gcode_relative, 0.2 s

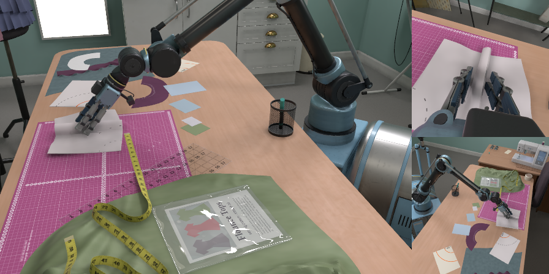R 859 695 34, 43 50 -75, 74 -67 -2, 44. Camera -61 1404 614, 47 -73 -50, -84 -54 0

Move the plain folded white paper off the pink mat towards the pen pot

G91 G1 X1.0 Y-0.4 Z2.4 A0.0 B0.0 C0.0 S35.0
